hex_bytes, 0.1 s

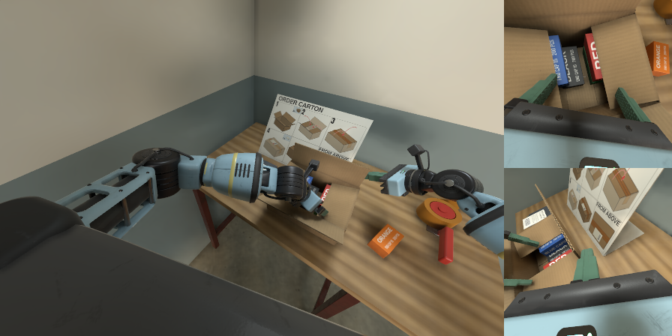R 376 434 418, -45 55 70, 84 -1 54, 0. L 199 501 369, 52 79 34, 54 1 -84, 109. Base. Camera 610, 0 69 72, 100 0 0

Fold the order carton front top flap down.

78673E826800800800FFF800800800800800800015800800800
